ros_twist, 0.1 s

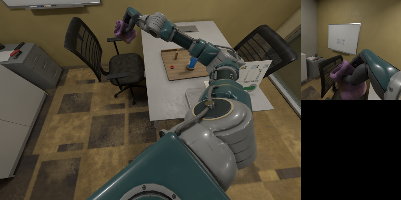R 688 -302 537, 63 44 -64, 78 -29 56, 19, tips 23 12 124, 21 47 125, 2 47 125, -13 47 122, -28 87 110. Base. Head -37 62. Camera 105 -45 853, 37 -28 -88, -60 -80 0

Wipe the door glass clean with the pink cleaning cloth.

twist: {linear: {x: -0.047, y: 0.168, z: 0.011}, angular: {x: -0.57, y: -0.93, z: 0.42}}
gripper: {position: 0.004}
thumb: {thumb_x: 0.000, thumb_y: 0.000, thumb_z: 0.000}
index: {index_x: 0.000, index_y: 0.000, index_z: 0.000}
middle: {middle_x: 0.000, middle_y: 0.000, middle_z: 0.000}
ring: {ring_x: 0.000, ring_y: 0.000, ring_z: 0.000}
little: {little_x: 0.000, little_y: 0.000, little_z: 0.000}
cmd_vel: {linear: {x: 0.000, y: 0.000}, angular: {z: 0.00}}
head: {pan: 0.00, tilt: 0.00}
